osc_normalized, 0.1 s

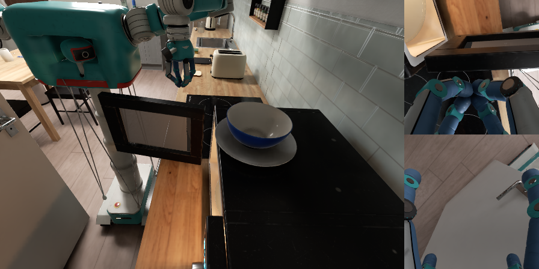R 325 -600 1381, 0 0 -100, 0 100 0, 126, tips 0 -73 123, 72 0 123, 0 72 123, -72 0 123. L 329 458 1265, 6 5 -100, 51 -86 -1, 5, tips 0 10 120, 7 0 119, 0 -9 120, -6 0 120. Camera 871 514 1510, -77 2 -64, -1 100 4

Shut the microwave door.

[0.000, 0.000, 0.000, 0.000, 0.000, 0.000, -1.00, 0.000, 0.000, 0.000, 0.000, 0.000, 0.000, 0.000, 0.000, 0.000, 0.000, 0.000, 0.000, -0.092, -0.062, -0.078, -0.051, 0.067, 0.024, 0.88, 0.000, -0.013, -0.015, -0.040, 0.000, -0.017, 0.000, 0.027, -0.017, 0.041, 0.000, -0.017]
